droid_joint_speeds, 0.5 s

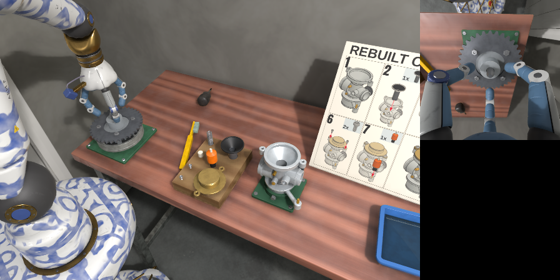R joints 20 8 61 124 -8 53 -33, 329 206 110, 0 0 -100, 19 98 0, 62, tips 0 -39 146, 34 19 147, -33 19 147. Torso joints 486. Base. Camera 113 -520 633, 42 58 -69, 74 -66 -10

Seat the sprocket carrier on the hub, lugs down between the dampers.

[0.07, -0.86, -0.40, 0.00, 0.92, 0.15, -0.92, 0.57, 0.000, 0.002, 0.000, 0.000, 0.000, 0.000, 0.000, 0.000, 0.000, 0.000, 0.000, 0.000, 0.000]
